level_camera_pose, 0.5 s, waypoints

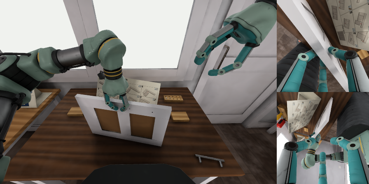R 193 122 289, -57 82 -1, -16 -12 -98, 46, tips 0 -31 147, 27 15 147, -27 15 147. L -84 324 312, 0 100 0, 20 0 98, 21, tips 0 24 147, 9 -7 148, -17 -10 146. Base. Head -1 38. Camera 601, 0 62 79, 100 0 0
R548531322443582499484488402046t500500500i500500500m500500500 L479581328500600500520500598021t500500500i500500500m500500500 B500500500 E500500

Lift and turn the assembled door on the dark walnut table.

Rt500499499 L479580328500600500520500598008t500473486i477522479m528517481
